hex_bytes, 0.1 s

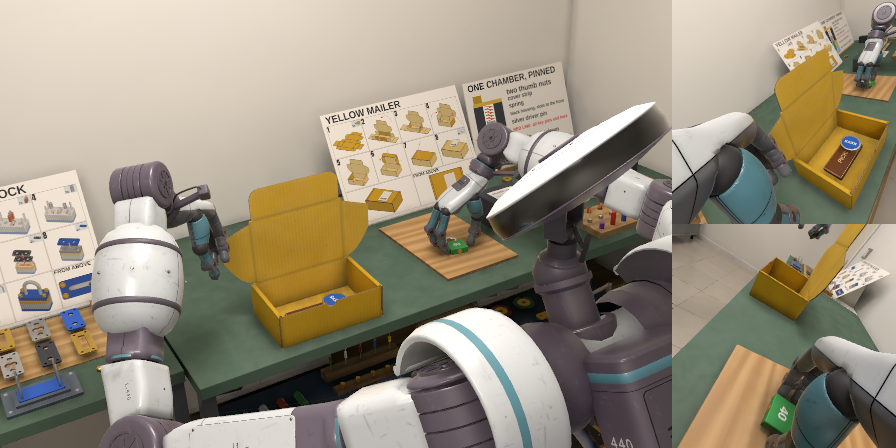R 237 938 1739, 0 100 0, -95 0 -32, 49, tips 22 23 153, 30 92 155, 6 92 154. L -268 761 1376, 26 97 -2, -7 0 -100, 36, tips 21 -30 153, 30 -86 155, 6 -86 155. Base. Camera 1849, -2 45 89, 100 5 0

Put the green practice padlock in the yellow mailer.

800800800800800800A8A8008008008007F08008007EE800800800800800800800B28800800800800800800800800800800800800
